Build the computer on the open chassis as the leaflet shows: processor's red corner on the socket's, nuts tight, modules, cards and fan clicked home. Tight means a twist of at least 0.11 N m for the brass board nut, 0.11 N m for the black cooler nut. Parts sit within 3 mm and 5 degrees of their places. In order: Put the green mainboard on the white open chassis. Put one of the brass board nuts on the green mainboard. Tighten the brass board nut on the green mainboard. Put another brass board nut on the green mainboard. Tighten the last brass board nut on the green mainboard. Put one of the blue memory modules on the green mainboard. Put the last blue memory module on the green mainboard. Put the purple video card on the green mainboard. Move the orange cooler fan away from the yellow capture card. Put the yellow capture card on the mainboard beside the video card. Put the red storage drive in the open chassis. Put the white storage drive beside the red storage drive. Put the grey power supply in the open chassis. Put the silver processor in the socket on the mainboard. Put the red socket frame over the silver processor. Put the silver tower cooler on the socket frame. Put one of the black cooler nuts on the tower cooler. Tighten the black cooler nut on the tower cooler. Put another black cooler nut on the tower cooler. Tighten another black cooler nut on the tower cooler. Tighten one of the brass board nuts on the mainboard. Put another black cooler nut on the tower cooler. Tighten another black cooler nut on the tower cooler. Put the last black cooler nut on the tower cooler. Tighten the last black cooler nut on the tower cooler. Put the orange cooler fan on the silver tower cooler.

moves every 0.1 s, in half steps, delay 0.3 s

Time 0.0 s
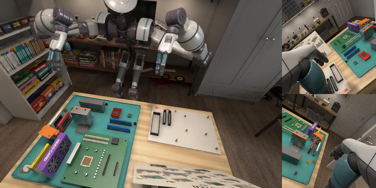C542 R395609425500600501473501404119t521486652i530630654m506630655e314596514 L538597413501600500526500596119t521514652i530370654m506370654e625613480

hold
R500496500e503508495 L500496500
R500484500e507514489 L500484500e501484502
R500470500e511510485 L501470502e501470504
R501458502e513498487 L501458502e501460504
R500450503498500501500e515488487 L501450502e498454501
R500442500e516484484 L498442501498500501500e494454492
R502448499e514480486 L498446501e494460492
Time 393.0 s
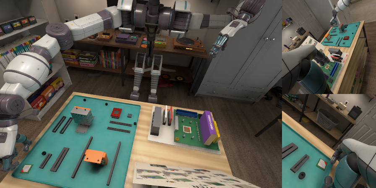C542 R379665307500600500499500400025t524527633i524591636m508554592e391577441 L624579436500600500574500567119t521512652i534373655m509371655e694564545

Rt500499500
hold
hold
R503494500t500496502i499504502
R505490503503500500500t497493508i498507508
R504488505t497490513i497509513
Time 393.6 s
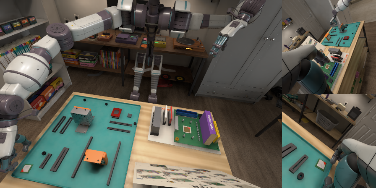C542 R379665307500600499499499400025t524526633i525590635m508554593e391577441 L624579436500600500574500567119t521512652i534373655m509371655e694564545

R505490506504500499500t498491515i498510517
R508494509504500499500t501489512i499506511
R512498508506500501500t502490507i500509506e499484498
R512502511506500501500
R515504511507500499500t502496501
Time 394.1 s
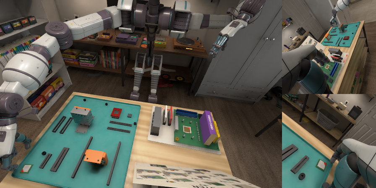C542 R380662308500600501499501400043t521515648i521603651m508554593e390576442 L624579436500600500574500567119t521512652i534373655m509371655e694564545

R512508511507500499500
R511508507506500501500t499499500
R507508505t497499500
R503510503
R500510500
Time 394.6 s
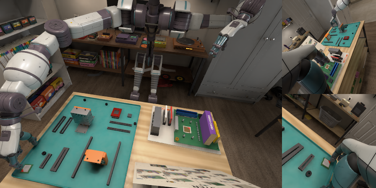C542 R383664311500600507499507400056t524506653i522610655m508554593e390573441 L624579436500600500574500567119t521512652i534373655m509371655e694564545

R500510500
hold
R500504500
hold
hold
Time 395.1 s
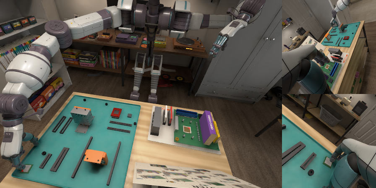C542 R384666312500600507499507400056t521505653i522610655m508554593e390574441 L624579436500600500574500567119t521512652i534373655m509371655e694564545

R498502501
R498506501
R500510503502500499500
R501510502
R500506500
R500504500
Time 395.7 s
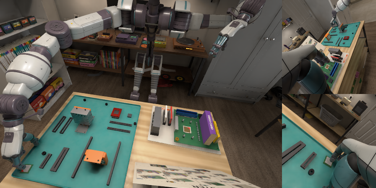C542 R384667312500600507499507400056t521505653i522610655m508554593e390575441 L624579436500600500574500567119t521512652i534373655m509371655e694564545

R500504500
hold
hold
R500504500
R501504504
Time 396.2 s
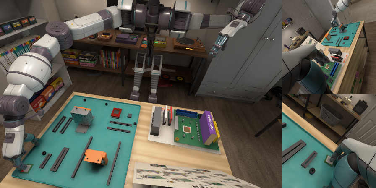C542 R384668312500600507499507400056t521505653i522610654m508554593e391576441 L624579436500600500574500567119t521512652i534373655m509371655e694564545

R502504509i499501500
R503504510
R503504510
R503504510
R502504512i501497501
R502504512
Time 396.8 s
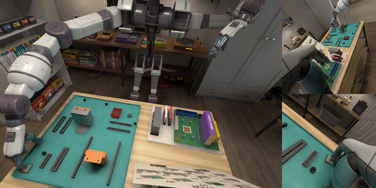C542 R384668313500600507499507400058t521505653i521612654m508554593e389575442 L624579436500600500574500567119t521512652i534373655m509371655e694564545

R502504512i501496501
R503504510
R505506512i501496500
R505506512
R503504510
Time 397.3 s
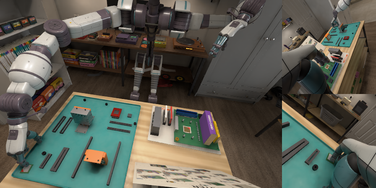C542 R385668316500600507499507400057t521505653i521612655m508554593e387574445 L624579436500600500574500567119t521512652i534373655m509371655e694564545

R502500506i500501500
R500498503
hold
hold
R497494497t500502500i500499500
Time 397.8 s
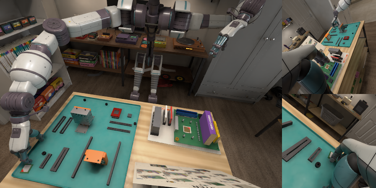C542 R385669318500600508499508400056t521505653i522608655m508554593e385573447 L624579436500600500574500567119t521512652i534373655m509371655e694564545

R496488493498500501500t500506500i500496500
R495482491497500500500t500508498i500493496
R494484490497500500500t501510492i501490490
R487490482496500501500t502511484i502490485
R485496473493500501500t503510482i503491484
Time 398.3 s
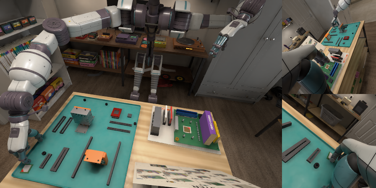C542 R385667317500600507499507400052t521508653i522607655m508554593e385573447 L624579436500600500574500567119t521512652i534373655m509371655e694564545

R483500470493500501500t501505490i501497492
R483500470493500501500t501505494i501496495
R485500476t500505497i499500502m500500499
R489500483496500501500t500507497i500497501m500500497
R494500487t500500499i500498499m500501500
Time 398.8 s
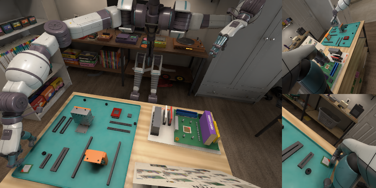C542 R381665311500600502499502400030t524523635i524593637m508554593e387575444 L624579436500600500574500567119t521512652i534373655m509371655e694564545

R494500490496500501500t500498501i501498497
Rt501500500i501497497m500500499
Rt500499500i500501499m500500501
Ri500501500
Rm500500501
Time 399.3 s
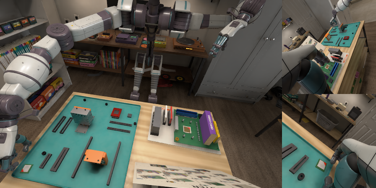C542 R379665307500600499499499400026t524526633i525590635m508555593e391578441 L624579436500600500574500567119t521512652i534373655m509371655e694564545

R499498498t500498500i500502500
R502494499502500499500t499495505i499505505
R506490498503500500500t497492511i498505508
R506488498503500500500t496490515i497509515
R507488499503500500500t498490515i498509515
R509494498504500499500t501489510i499507510
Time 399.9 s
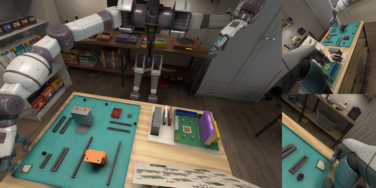C542 R379664307500600499499499400030t524523635i524594638m508555593e391578441 L624579436500600500574500567119t521512652i534373655m509371655e694564545

R513498497504500499500t502491505i500508504
R516504497506500501500i500506501
R516506497506500501500t501497500
R513506497507500499500e519496482
R510508497506500501500t499499500
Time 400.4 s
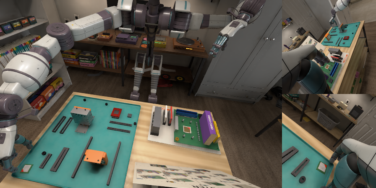C542 R381662306500600502499502400053t523507653i522607654m508555593e392576439 L624579436500600500574500567119t521512652i534373655m509371655e694564545

R507506496503500500500t498500500
R503510500
R500510500
R500510500
hold
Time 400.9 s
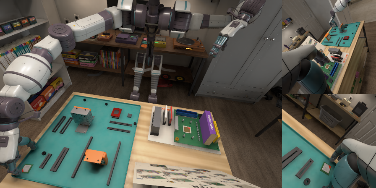C542 R384664306500600507499507400056t522506653i522610654m508555593e396576436 L624579436500600500574500567119t521512652i534373655m509371655e694564545

hold
hold
R500504500
R500508500
R500512500
R500510500
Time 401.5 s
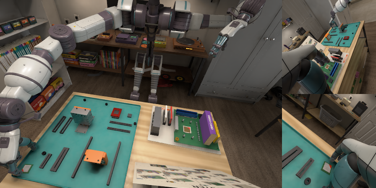C542 R384666306500600507499507400056t522506653i522610654m508555593e397577436 L624579436500600500574500567119t521512652i534373655m509371655e694564545

R500510500
R501508502
R501506504
R499502508
R499500511
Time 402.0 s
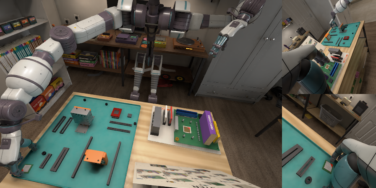C542 R384669306500600507499507400056t522506653i522610654m508555593e397579435 L624579436500600500574500567119t521512652i534373655m509371655e694564545

R500500513
R500500513
R501500510
R501500510
R499500511
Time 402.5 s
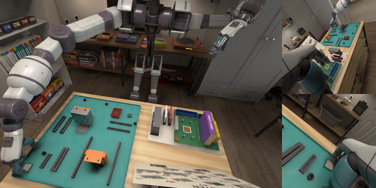C542 R384669308500600507499507400056t522506653i522610654m508555593e395578438 L624579436500600500574500567119t521512652i534373655m509371655e694564545

R499500511
R500502513
R502502512
R501502510i500498500
R498502507
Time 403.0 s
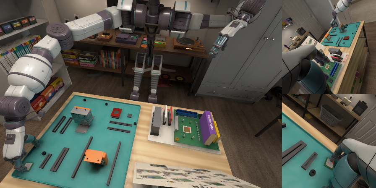C542 R384669311500600507499507400057t522506653i522611654m508555593e391577441 L624579436500600500574500567119t521512652i534373655m509371655e694564545

R500502503i500498501
hold
Ri500498501
Ri500498500
R500498500t500504500
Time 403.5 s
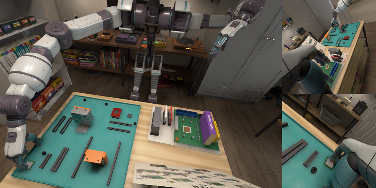C542 R385669313500600507499507400056t521506653i521611655m508555593e389576443 L624579436500600500574500567119t521512652i534373655m509371655e694564545

R500490500t500507499i500502499
R498482501t500510494i500503500e497484497
R499478498t502512486
R493482495t502511481
R485494489497500500500t502506487
R477498482493500501500t501504493i500501500
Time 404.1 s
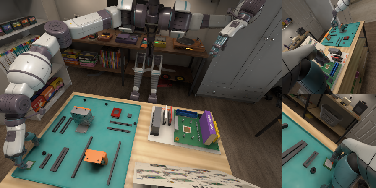C542 R384666313500600507499507400046t522517648i521613655m508555593e389574443 L624579436500600500574500567119t521512652i534373655m509371655e694564545

R476500481492500499500t500504498i501500500
R480500485492500499500t500506498i500496500m500500498
R485500489t500501499i500498500m501500500
R488500492496500501500i500496500
R491500492496500501500i500494500m500500501
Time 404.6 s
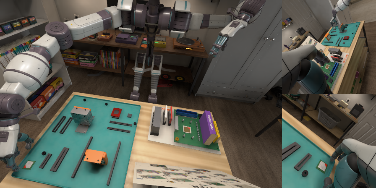C542 R380665309501600502499502400038t524526634i521613655m508555593e390576442 L624579436500600500574500567119t521512652i534373655m509371655e694564545

R492502496i500490494
R496502498i501489489
Ri502490484
Rt499496503i503492486
Rt500498502i500500502
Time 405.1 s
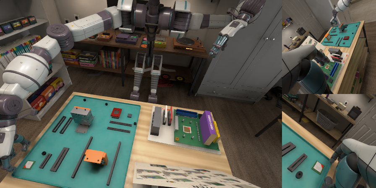C542 R377665307500600499499499400031t524526633i521602652m508555593e391578441 L624579436500600500574500567119t521512652i534373655m509371655e694564545

Rt500503499i499499504m500500498
Rt500501498i500498496m500500501
Rt500502499i501498492m500500501
R502500499t500501500i501499493m500500501
R510510494500502500500t500502500i500497498
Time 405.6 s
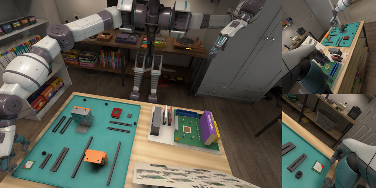C542 R377665307500600499499499400028t524526634i523594644m508555592e391578441 L624579436500600500574500567119t521512652i534373655m509371655e694564545

R524522488500506500500t500501500
R533536483500508500500t500502500i500496500
R534544482498510501500t500502499i500499499m500500499
R524540488t501500500i500499500m500499500
R509528495i500499500m500499500e515510490
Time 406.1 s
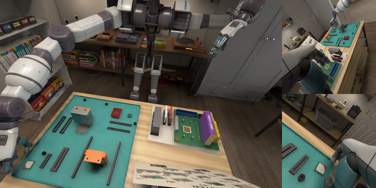C542 R380668305500600499496499400024t524527633i525589635m508555593e393579440 L624579436500600500574500567119t521512652i534373655m509371655e694564545

R497514500t500502500i500496500m500500498e508504494
Rt500501500i500500501m500501500
hold
Rt500499500
Ri500502500m500500501
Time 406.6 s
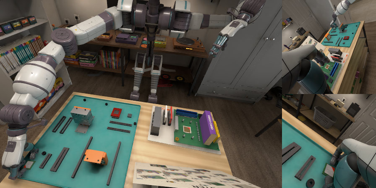C542 R384676303499600498493498400020t524529633i525586635m508554592e398582436 L624579436500600500574500567119t521512652i534373655m509371655e694564545

R502502499i500503500
hold
R502504499
Ri499503501
hold
Ri499504501
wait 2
Rt500503500i500499501
Rt500504501i501496501
hold
Rt500504500i501495500
Rt500499500i500495500
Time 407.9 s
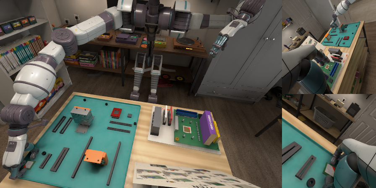C542 R384676303500600498493498400021t524529633i525586635m508555593e398583436 L624579436500600500574500567119t521512652i534373655m509371655e694564545

Rt500500499i500498499m500500499
Rt500503498i500495498m500500496
Rt501507497i501494497
Rm500500496
Ri501492498m500500496
R500500500t500507498m500500496
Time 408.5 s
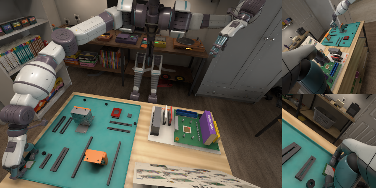C542 R384676303500600498493498400017t524531633i526583635m508555592e398583436 L624579436500600500574500567119t521512652i534373655m509371655e694564545

R500492500m500500496
R500484500
R500480500m500500496
R498484501
Rm500500496
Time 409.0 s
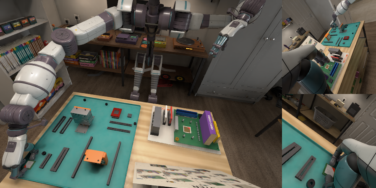C542 R384675303500600499493498400017t525532634i525583636m508555585e398582436 L624579436500600500574500567119t521512652i534373655m509371655e694564545

R500498500
Rm500501497
R500500500
R501494502
R501476502
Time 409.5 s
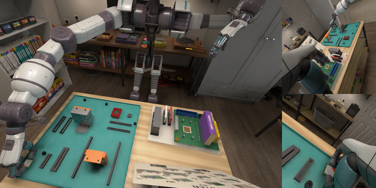C542 R384672303499600498493498400017t524532634i525583636m508555580e396580437 L624579436500600500574500567119t521512652i534373655m509371655e694564545

R498464501
R497464500
R502476499
R502490499
R500498500
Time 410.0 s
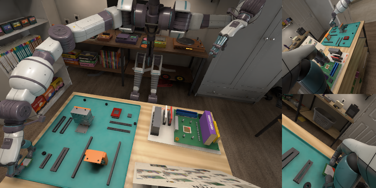C542 R384667303499600498493498400018t524532634i525583636m508556578e394577438 L624579436500600500574500567119t521512652i534373655m509371655e694564545

hold
hold
hold
hold
B504505500
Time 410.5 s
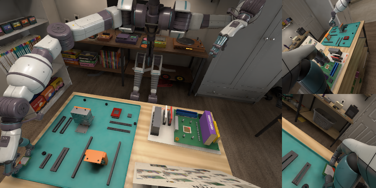C542 R384664303499600499493499400018t524532634i525583636m508556578e394576438 L624579436500600500574500567119t521512652i534373655m509371655e694564545

B511513499
B519520499
B523524499
B522524499
B517519499
B509510500
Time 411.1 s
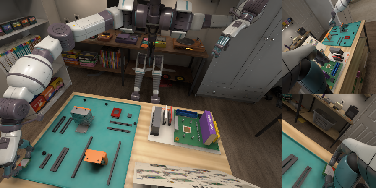C542 R387664299500600498493498400018t524532634i525583636m508556578e397576434 L627579432500600499574500567119t521512652i534373655m509371655e698564540

hold
hold
hold
hold
hold
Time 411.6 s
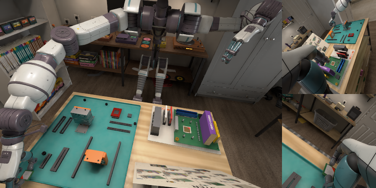C542 R395665290499600499493499400018t524532634i525583636m508556578e405576425 L635580422500600500575500567119t521512652i534373655m509371655e705564531

hold
hold
hold
hold
R503482500
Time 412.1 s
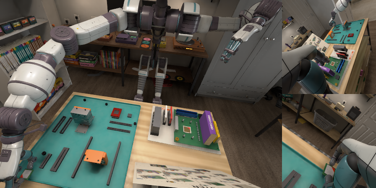C542 R395665290499600499493499400018t524532634i525583636m508556578e404576425 L635579422500600500575500567119t521512652i534373655m509371655e705564531

R508458501500498500500
R521430506500490500500
R537418516500482500500
R558426522500472500500e471458524
R574446527503466500500
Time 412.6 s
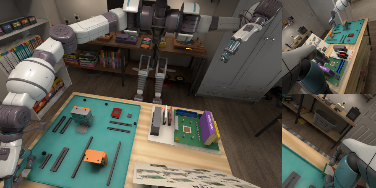C542 R395660290499600498493498400018t524532634i525583636m508556578e403573427 L634579423500600500575500567119t521512652i534373655m509371655e705564531

R583468527503462500500
R584482526502460499500
R584494529503462497500
R583496530503462497500e498506501
R583498530502460499500e502506499
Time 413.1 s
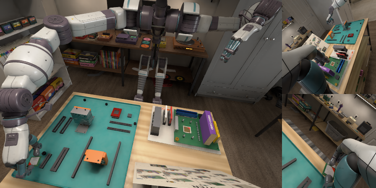C542 R411644296498600498519499402017t524532634i525583636m508556578e396565433 L635579423500600500575500567119t521512652i534373655m509371655e705564531

R584500529502460499500e505510496
R586504528502462499500e506514492
R586502528502462499500e509514489
R584502529502462499500e513514487
R583500527502462499500e516512484
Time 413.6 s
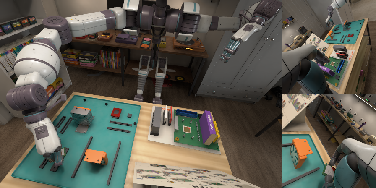C542 R435643305499600499555500417017t524532634i525583636m508556578e395567434 L634579423500600500575500567119t521512652i534373655m509371655e705564531

R584504529503460497500e520514481
R584502529503460497500
R584498529502462499500
R584502529503462500500
R584500529503462500500e531508472
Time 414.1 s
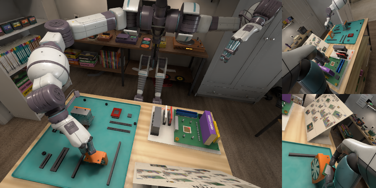C542 R455643312499600499579500438017t524532634i525583636m508556578e398570431 L634579423500600500575500567119t521512652i534373655m509371655e705564531

R584502529502462499500e532506470
R583500527502462499500e534506469
R581502529502462499500e538510468
R583500527502462499500e541508468
R583498527503462500500
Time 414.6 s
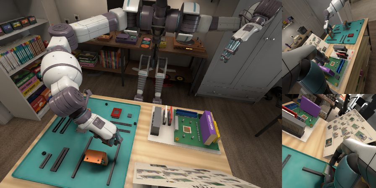C542 R480643321500600500596500473017t524532634i525583636m508556578e407573423 L634579423500600500575500567119t521512652i534373655m509371655e705564531

R583502530501462502500
R583498527500462500500
R581500529503462500500e554504465
R581500529503462500500e559500464
R583500527502462499500e560502466
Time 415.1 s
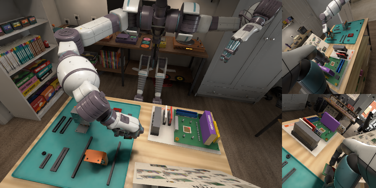C542 R500643327500600500600500506017t524532634i525583636m508556578e416575416 L634579423500600500575500567119t521512652i534373655m509371655e705564531

R583500527500464500500e563504466
R583502530501464502500e567504468
R583498530501462502500e572502468
R581500529502462499500e575504468
R583500527502462499500t499507498i502492496e578504471
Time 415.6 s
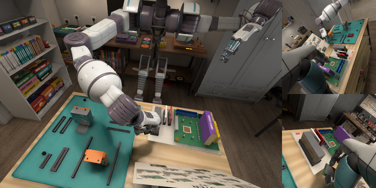C542 R522643335500600500592500540017t524532634i525583636m508556578e431576407 L634579423500600500575500567119t521512652i534373655m509371655e705564531

R583500527500462500500e582502473
R583500527501462502500e584500476
R583500530501464502500e586500478
R583502530500464500500e588500481
R583500527500462500500e593498487
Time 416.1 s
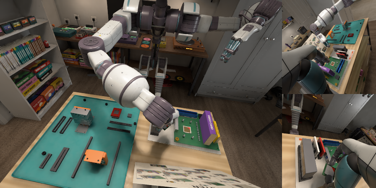C542 R544643343500600501572499570018t523531634i526583635m508556578e451577399 L634579423500600500575500567119t521512652i534373655m509371655e705564531

R581508529500462500500e598502489
R583518530500462500500e600506495
R581530529500464500500e601512499
R573550525500468500500e598522504
R556570521498474501500e584532510
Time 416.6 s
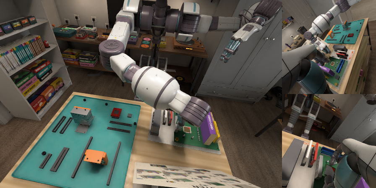C542 R568644351500600501540498592018t523531634i526583635m508556578e481578394 L634579423500600500575500567119t521512652i534373655m509371655e705564531

R533572511498484501500e560534512
R514570504e535534510
R503554500499498498500t502507497e515528508
R500536500e507516505
R497516500e501506502
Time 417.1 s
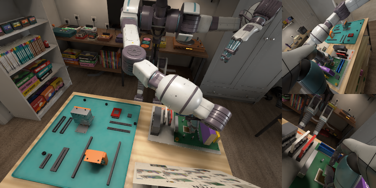C542 R583658357500600502518498598018t523531634i526583635m508556578e499584396 L635579423500600500575500567119t521512652i534373655m509371655e705564531

hold
R500498500
hold
R500502500
R500508500499500498500i500493498
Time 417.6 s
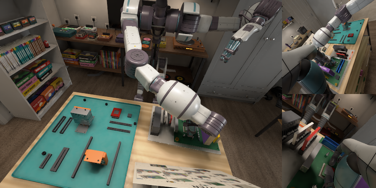C542 R583667357500600502517498599018t524531634i526582635m508556578e502588397 L634579423500600500575500567119t521512652i534373655m509371655e705564531

R500516503499500496500
R500516503
R500510503
R498504501
R496504501
